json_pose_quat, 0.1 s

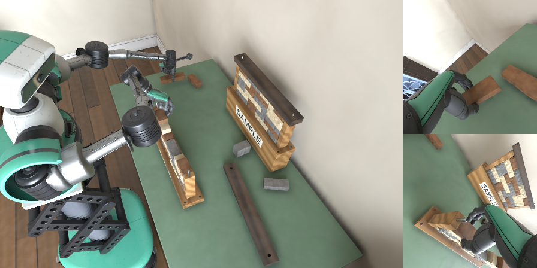R 439 91 980, -12 -32 -94, 99 1 -13, 43, tips 15 17 124, 24 76 125, 6 75 125, -10 42 56, -22 42 51. L 605 450 866, 0 0 -100, -7 -100 0, 38, tips 15 -20 124, 23 -72 125, 6 -72 125, -10 -40 61, -21 -39 55. Base. Camera 277 -719 1837, 25 58 -78, 92 -40 0
{"right": {"position": [0.439, 0.091, 0.980], "rotation": [0.067, 0.687, 0.706, -0.159], "gripper": 0.043, "thumb": [0.015, 0.017, 0.124], "index": [0.024, 0.076, 0.125], "middle": [0.006, 0.075, 0.125], "ring": [-0.010, 0.042, 0.056], "little": [-0.022, 0.042, 0.051]}, "left": {"position": [0.605, 0.450, 0.866], "rotation": [0.001, -0.999, 0.036, -0.002], "gripper": 0.038, "thumb": [0.015, -0.020, 0.124], "index": [0.023, -0.072, 0.125], "middle": [0.006, -0.072, 0.125], "ring": [-0.010, -0.040, 0.061], "little": [-0.021, -0.039, 0.055]}, "base": [0.000, 0.000, 0.000]}

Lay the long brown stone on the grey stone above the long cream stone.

{"right": {"position": [0.438, 0.090, 0.993], "gripper": 0.047, "thumb": [0.015, 0.014, 0.124], "index": [0.023, 0.079, 0.125], "middle": [0.006, 0.079, 0.125], "ring": [-0.010, 0.043, 0.056], "little": [-0.021, 0.042, 0.051]}, "left": {"position": [0.604, 0.432, 0.911], "rotation": [0.000, -0.994, 0.112, -0.002], "gripper": 0.023, "thumb": [0.018, -0.057, 0.111], "index": [0.022, -0.052, 0.120], "middle": [0.006, -0.053, 0.118], "ring": [-0.010, -0.041, 0.059], "little": [-0.021, -0.039, 0.054]}}
